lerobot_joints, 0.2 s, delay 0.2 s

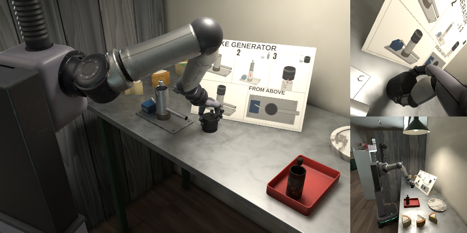R joints 127 52 13 117 39 49 -58, 461 -299 888, 0 0 -100, 83 -56 0, 50, tips 12 8 105, 20 71 105, 4 71 105, -9 35 50. Torso joints 832. Base. Camera -528 -696 1563, 75 41 -52, 45 -89 -5
{"j1.pos": 126.8, "j2.pos": 52.3, "j3.pos": 12.9, "j4.pos": 117.1, "j5.pos": 38.9, "j6.pos": 48.8, "j7.pos": -58.1, "grip.pos": 62, "thumb_x.pos": 12.4, "thumb_y.pos": 8.2, "thumb_z.pos": 104.8, "index_x.pos": 20.3, "index_y.pos": 71.2, "index_z.pos": 105.4, "middle_x.pos": 4.5, "middle_y.pos": 70.6, "middle_z.pos": 105.0, "ring_x.pos": -8.7, "ring_y.pos": 34.8, "ring_z.pos": 49.6, "t1.pos": 832.3, "forward.pos": 0.0, "left.pos": 0.0, "turn_left.pos": 0.0}

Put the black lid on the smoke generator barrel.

{"j1.pos": 128.2, "j2.pos": 52.4, "j3.pos": 12.4, "j4.pos": 117.5, "j5.pos": 39.6, "j6.pos": 48.5, "j7.pos": -59.1, "grip.pos": 44, "thumb_x.pos": 16.6, "thumb_y.pos": 53.5, "thumb_z.pos": 88.6, "index_x.pos": 18.1, "index_y.pos": 45.3, "index_z.pos": 100.4, "middle_x.pos": 4.3, "middle_y.pos": 46.0, "middle_z.pos": 97.5, "ring_x.pos": -8.8, "ring_y.pos": 36.0, "ring_z.pos": 47.4, "t1.pos": 832.4, "forward.pos": 0.0, "left.pos": 0.2, "turn_left.pos": 0.0}
